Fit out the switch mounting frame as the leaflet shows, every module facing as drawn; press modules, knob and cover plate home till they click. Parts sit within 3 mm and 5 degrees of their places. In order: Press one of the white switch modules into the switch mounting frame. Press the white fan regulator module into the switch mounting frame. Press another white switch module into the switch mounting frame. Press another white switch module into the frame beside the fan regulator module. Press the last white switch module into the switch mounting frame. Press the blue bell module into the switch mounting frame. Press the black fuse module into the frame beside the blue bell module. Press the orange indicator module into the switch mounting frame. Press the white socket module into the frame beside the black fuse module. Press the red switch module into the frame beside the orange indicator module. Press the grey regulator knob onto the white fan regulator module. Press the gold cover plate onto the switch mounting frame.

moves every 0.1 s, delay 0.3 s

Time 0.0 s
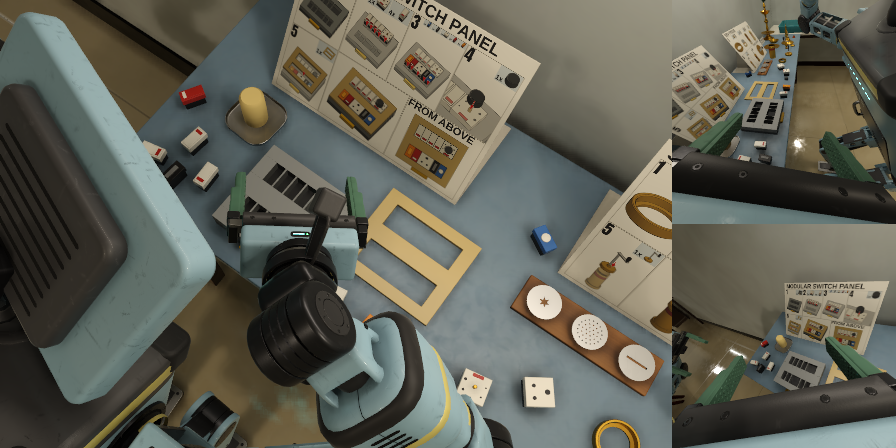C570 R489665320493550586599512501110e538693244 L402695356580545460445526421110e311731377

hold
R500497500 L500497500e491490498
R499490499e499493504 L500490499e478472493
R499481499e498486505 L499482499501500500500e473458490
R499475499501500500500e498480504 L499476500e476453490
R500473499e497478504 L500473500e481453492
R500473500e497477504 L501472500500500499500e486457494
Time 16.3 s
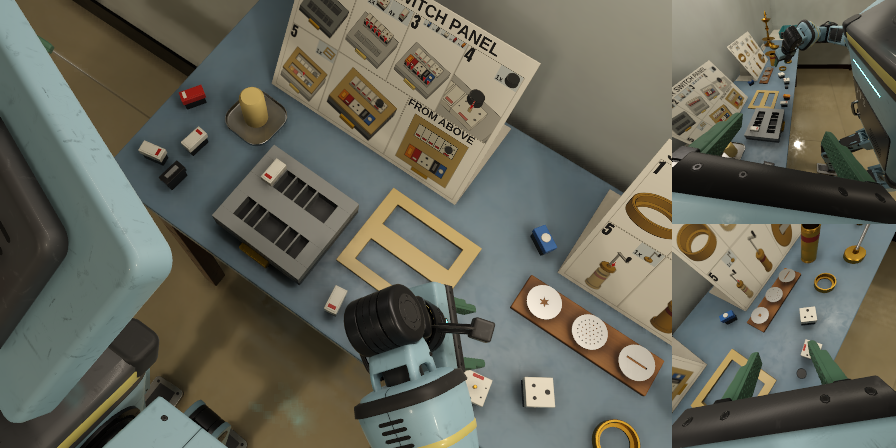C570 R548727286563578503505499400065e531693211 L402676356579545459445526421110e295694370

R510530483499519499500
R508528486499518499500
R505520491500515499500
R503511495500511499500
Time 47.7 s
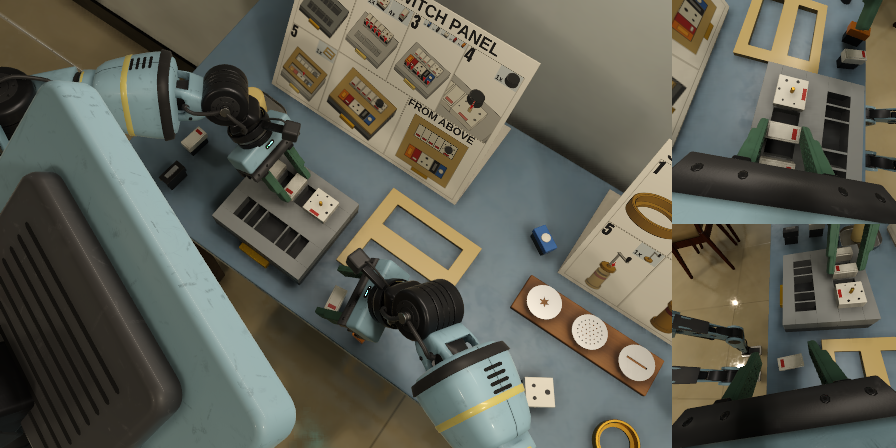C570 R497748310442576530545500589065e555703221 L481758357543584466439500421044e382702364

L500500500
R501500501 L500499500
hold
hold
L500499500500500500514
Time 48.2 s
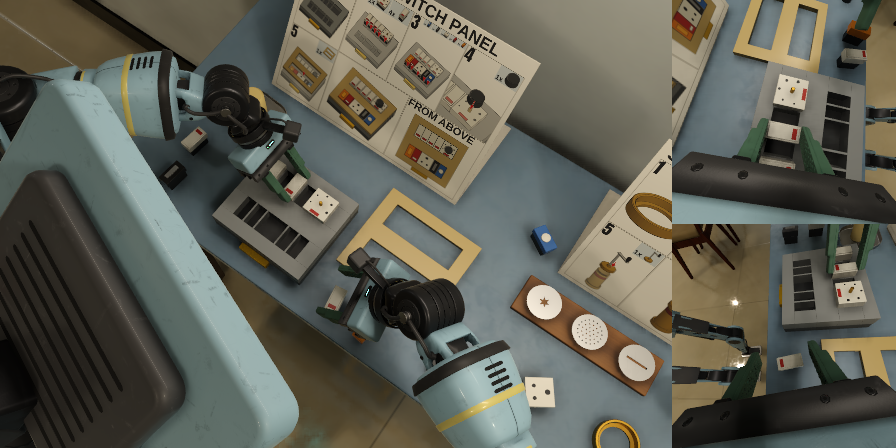C570 R498749310442576530545500589065e555703221 L481758357542584467439499421044e382702364

L500499500500500500513
hold
hold
hold
hold
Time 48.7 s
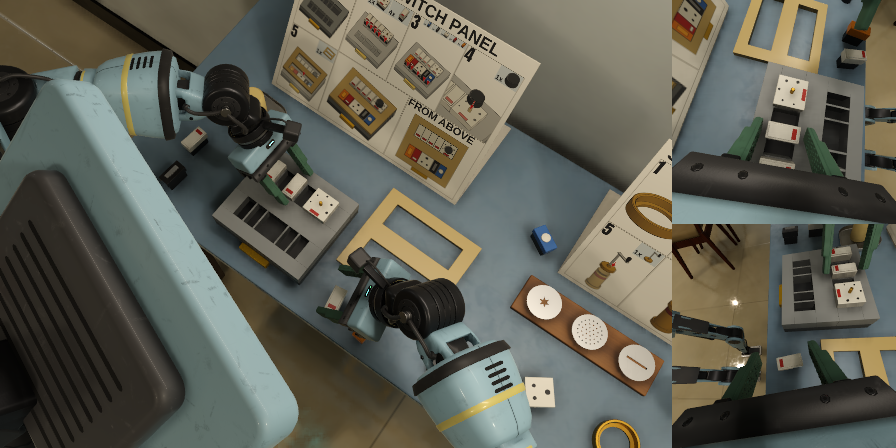C570 R498749310442576530545500589065e555703221 L482758357542584467439499421057e382701364

L500491500
L500480500500499500500
L500471500500493500500
L499468502500486500500
L497470503500482500500
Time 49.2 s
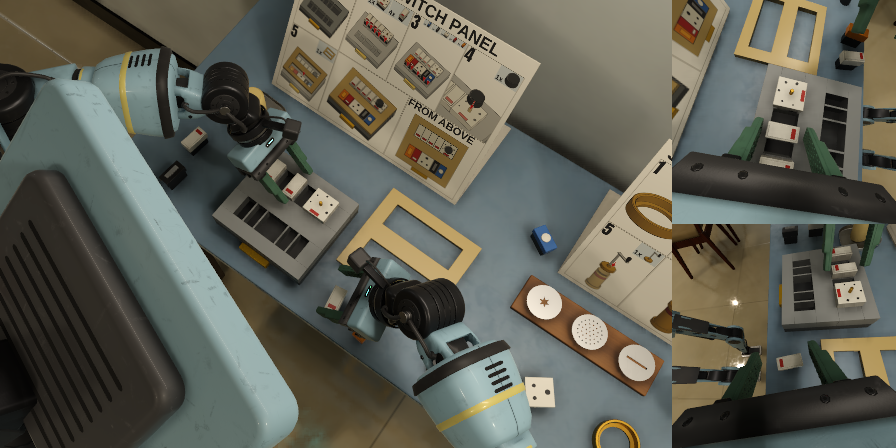C570 R498749310442576530545500589065e555703221 L482755357542584467439500421057e382701364

L495476504500481500508
L494481505499482500500
L493483505499482500500
L493486505500482500500
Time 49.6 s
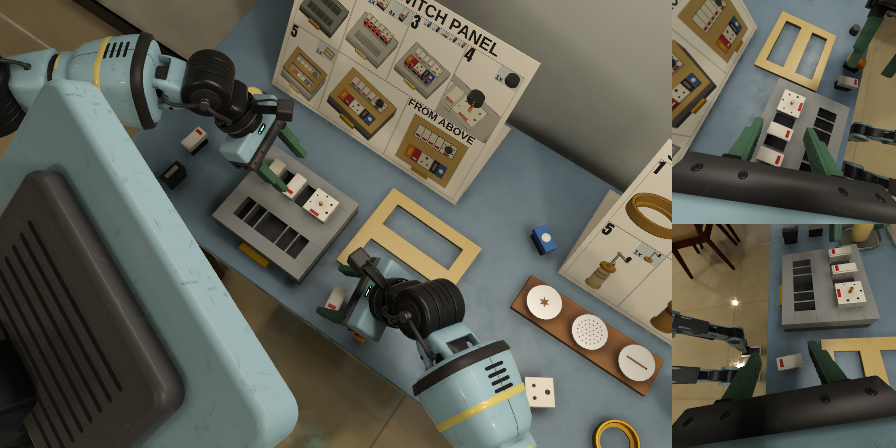C570 R498749310442576530545500589065e555703221 L481742358549584477458500409057e378694366

L492488506500481500500e488487501
L491490506500481500500
L490491506500482500500
L489494507499482500500
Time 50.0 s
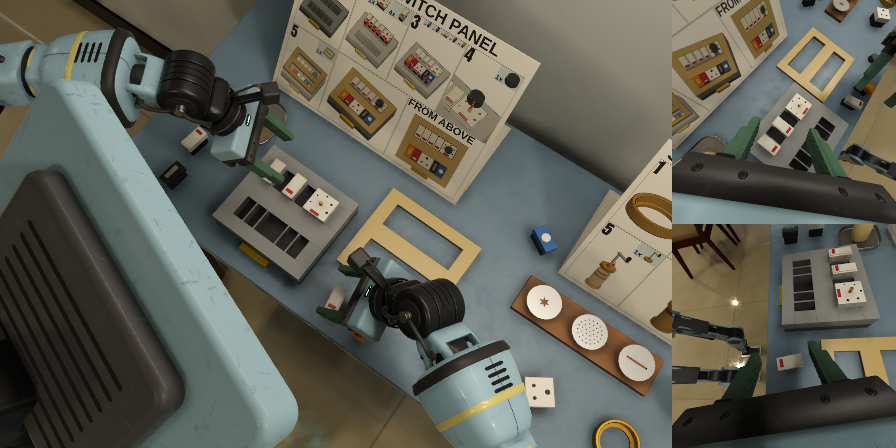C570 R498749310442576530545500589065e555703221 L477735360553584494488500401065e370687367

L489494507499482500500
L489495507500482500500
L489496508500481500500
L488497508500481501500
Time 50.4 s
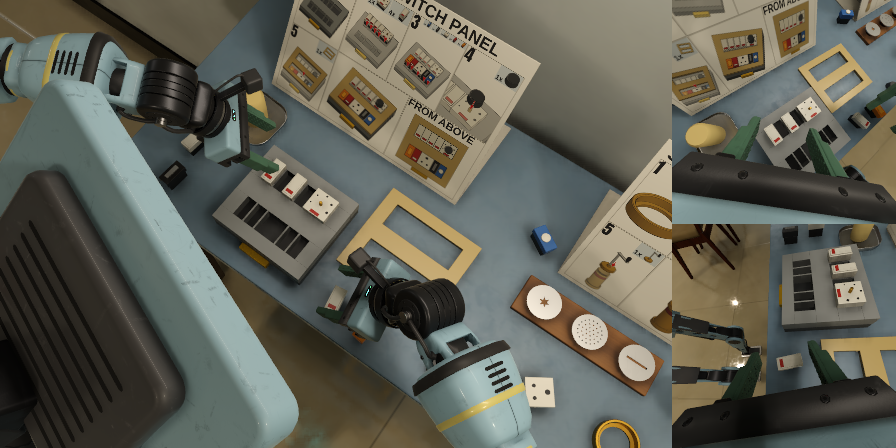C570 R498749310442576530545500589065e555703221 L472731363553584508516499401065e366684366

L488497507500482501500
L487498507500482500500e496495500
Re501497500 L487498508500481500500
L487499508500481500500
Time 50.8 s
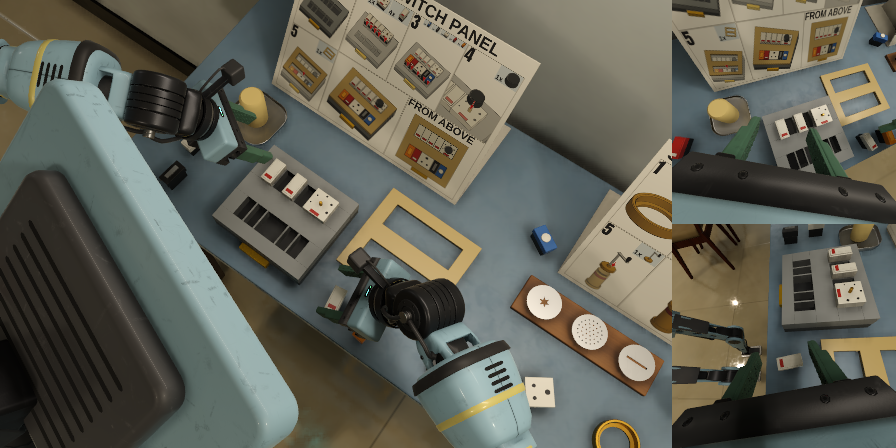C570 R498749310442576530545500589065e555703221 L468730367549584521540500408065e364684366

L487500508500482500500
L486501507500482501500
L486501507500482501500
L487501507500482500500
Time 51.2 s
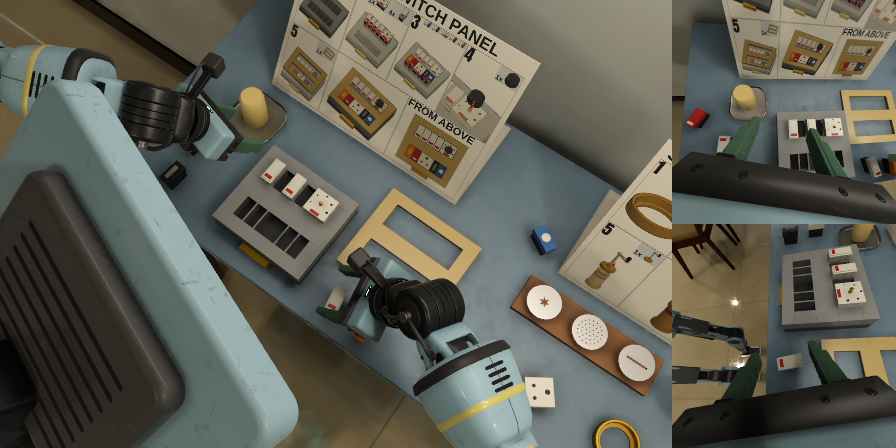C570 R498749310442576530545500589065e555702221 L461729371541584536567500426065e363682366

L487502508500481500500
L486503507500481500500
L486503507500482500500
L487503507500482500500e506498500
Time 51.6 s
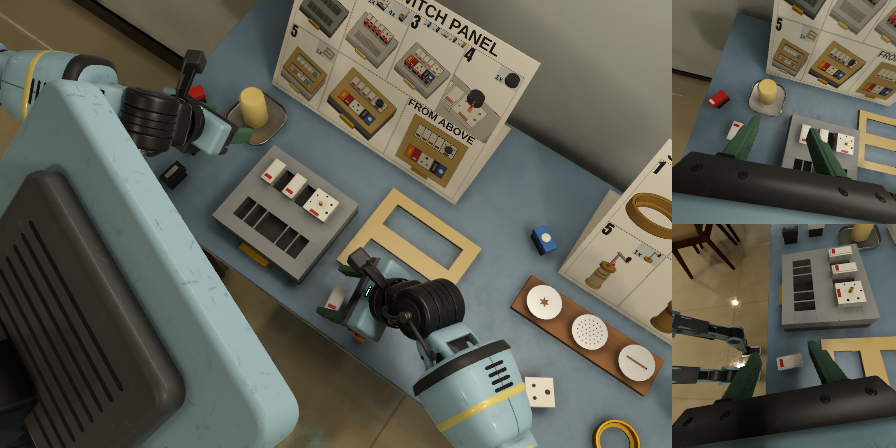C570 R498749310442576530545500589065e555702221 L456729373530584545583500444065e364683366

L487503507500482501500
L487504507500482501500
L486506506499481500500
L487505506500481500500
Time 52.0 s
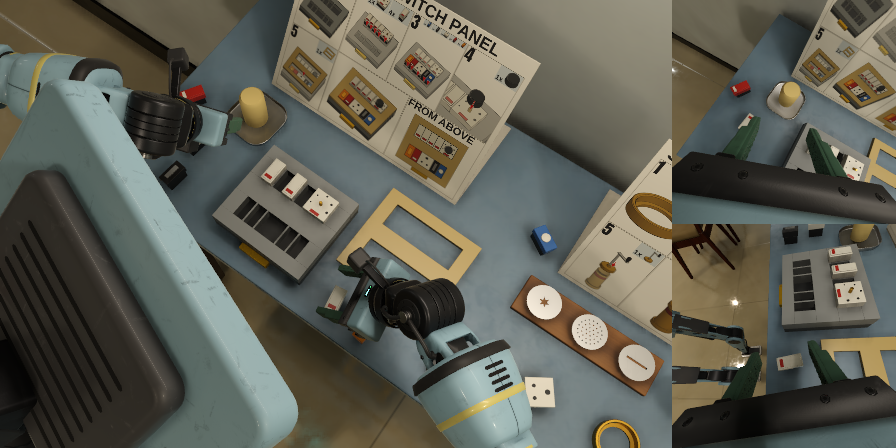C570 R498749310442576530545500589065e555702221 L449730377515584552596500473065e366683366

L488506506500482500500
L488507506500482500500
L488508506500482501500
L489508505500482501500
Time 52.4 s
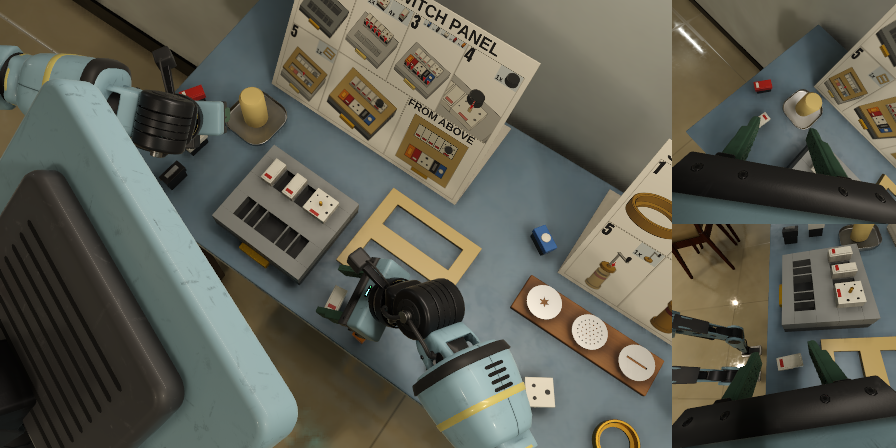C570 R498749310442576530545500589065e555702221 L444733380501584554600500498065e368684367

L489509504500481500500e507502500
L490510504500481500500e507494501
L491511504500482500500e508489501
L492512503500482500500e509492500
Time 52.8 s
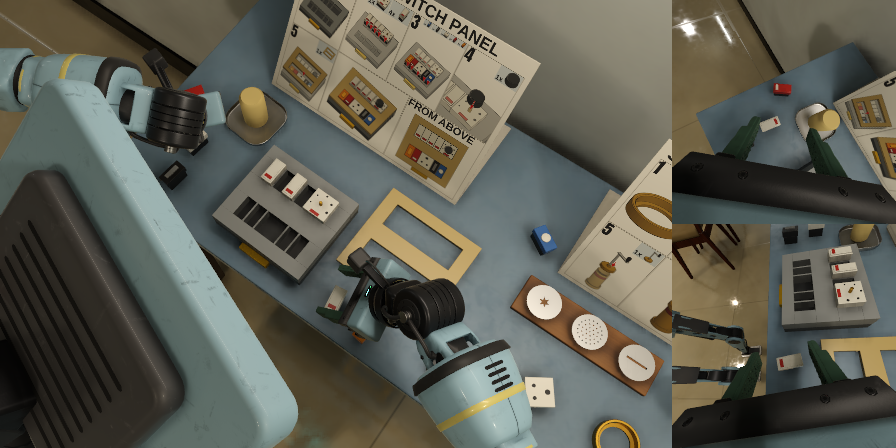C570 R498749310442576530545500589065e555702221 L439737382484584552596500530065e371687367

L493513503500482500500e510494500
L493517502499482500500e511497500
L494518501499482500500e511504499
L497514501500485500500
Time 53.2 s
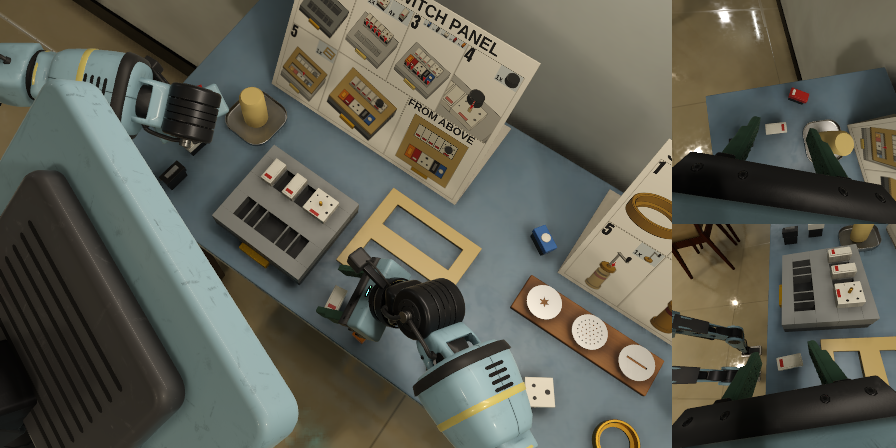C570 R498748310442576530545500589065e555702221 L435741384472584547585500552065e374684367

L498513500500489500500
L499509499500494500500
L500504500
hold
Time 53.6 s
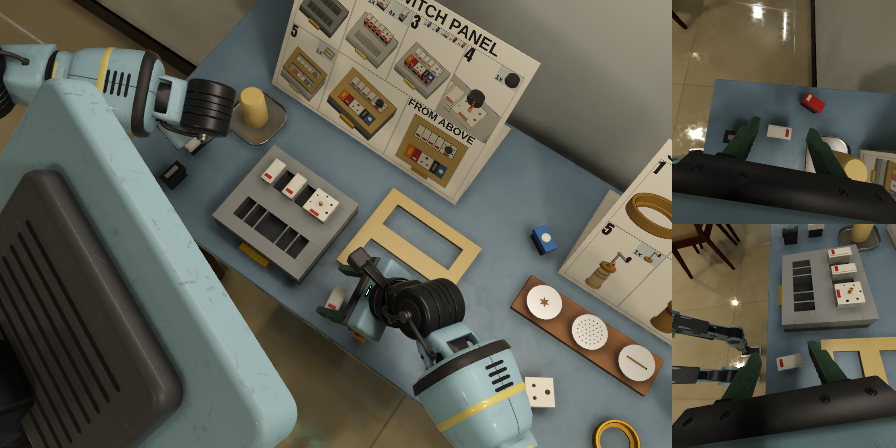C570 R498749310442576530545500589065e555702221 L433748384461584538570500571065e378685366

hold
hold
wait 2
L500513501
L500526501500501501500
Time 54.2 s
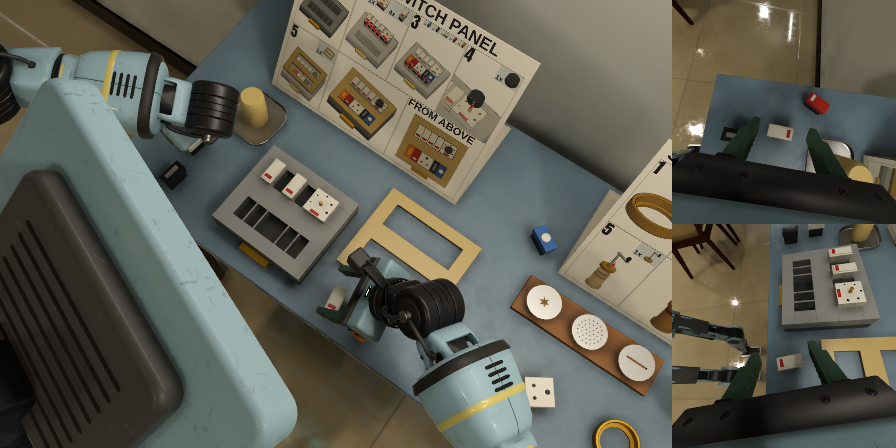C570 R498749310442576530545500589065e555702221 L433750384460584537568500574065e380686366

L500528501
L500521500
L500515500
L500510500
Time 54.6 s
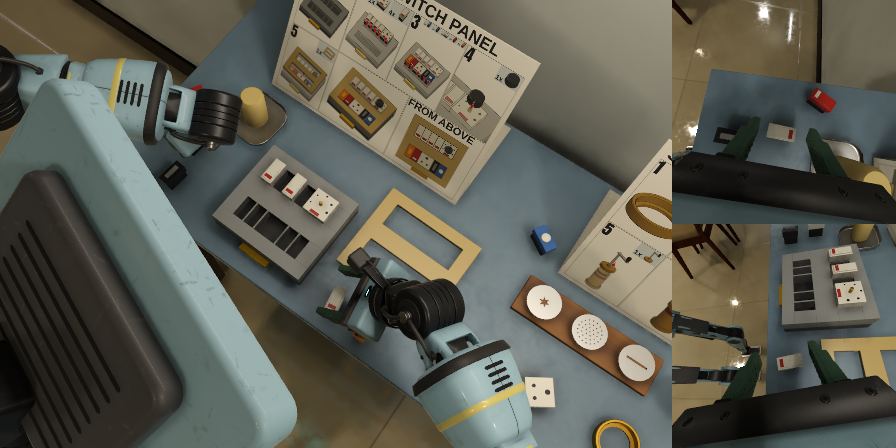C570 R498749310442576530545500589065e555702221 L433757385460584537568501573065e380689366

L500506500
hold
hold
L500499500500500500460
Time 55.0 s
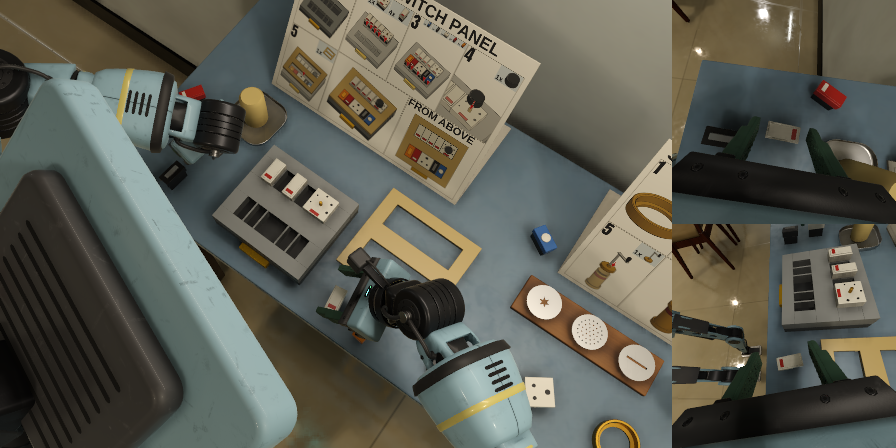C570 R498749310442576530545500589065e555702221 L433763385460584537568501573065e382693365

L500499500500500500460
L500500500500500500460
L500500500500500500460
L500499500500500500490
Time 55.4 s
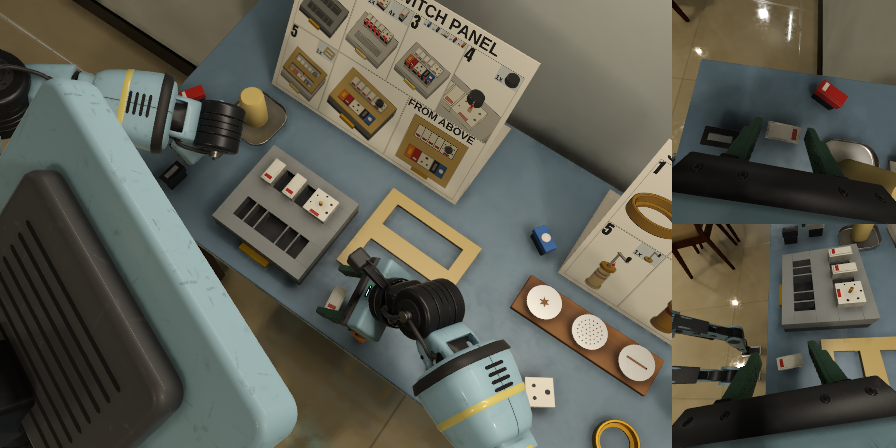C570 R498749310442576530545500589065e555702221 L433763385460584537568500573045e382693365

L500494500500500500490
L500486500500500500490
L500476500
L500470500
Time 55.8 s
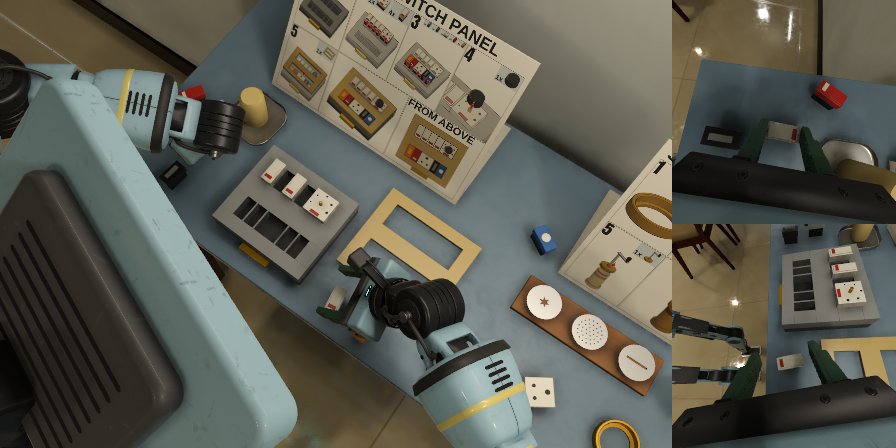C570 R498749310442576530545500589065e555702221 L433762385460584537568500573044e381693365

L500479500
hold
hold
hold
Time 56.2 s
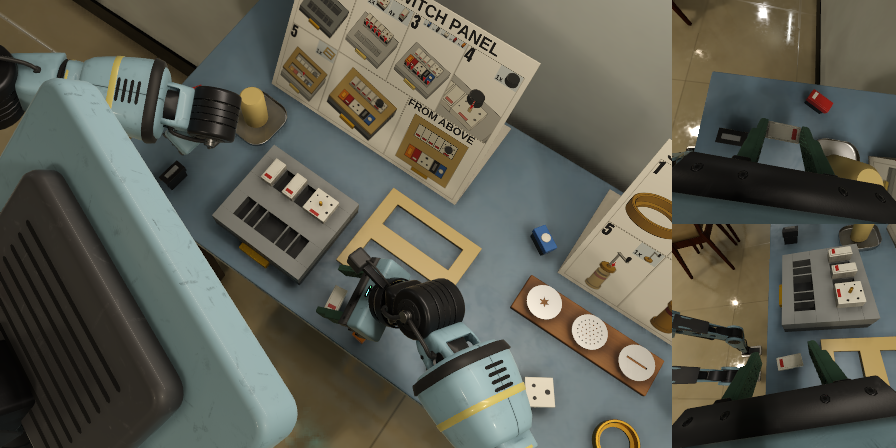C570 R498749310442576530545500589065e555702221 L433752385460584537569500573044e380689366

hold
L501496500500505500500e497493501
L502491500500511500500
L504488499500515500500
L505489498500517500500
